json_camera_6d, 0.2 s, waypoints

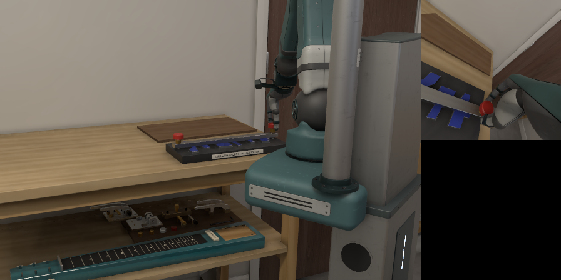R 199 -51 1661, -1 96 27, -6 -27 96, 16, tips 10 24 125, 19 64 126, 6 44 70. Base. Camera 454, 1 -97 -26
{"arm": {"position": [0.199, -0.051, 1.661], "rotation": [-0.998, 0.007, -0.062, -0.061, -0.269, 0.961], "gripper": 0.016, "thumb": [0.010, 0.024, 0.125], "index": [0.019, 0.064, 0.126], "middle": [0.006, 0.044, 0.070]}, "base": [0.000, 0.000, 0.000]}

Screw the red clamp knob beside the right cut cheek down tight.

{"arm": {"position": [0.199, -0.052, 1.661], "rotation": [-0.998, 0.005, -0.066, -0.065, -0.267, 0.961], "gripper": 0.021, "thumb": [0.019, 0.020, 0.125], "index": [0.014, 0.069, 0.125], "middle": [0.006, 0.044, 0.069]}, "base": [0.000, 0.000, 0.000]}
